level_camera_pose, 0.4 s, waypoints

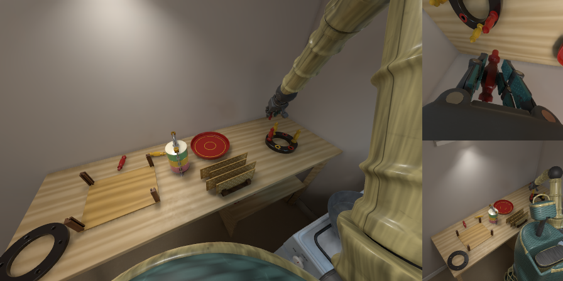R 361 413 753, 13 77 62, -99 14 3, 31. Base. Head -8 40. Camera 699, 0 64 77, 100 0 0
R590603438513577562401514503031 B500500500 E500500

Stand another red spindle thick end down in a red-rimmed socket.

R622607454530574561407507536022
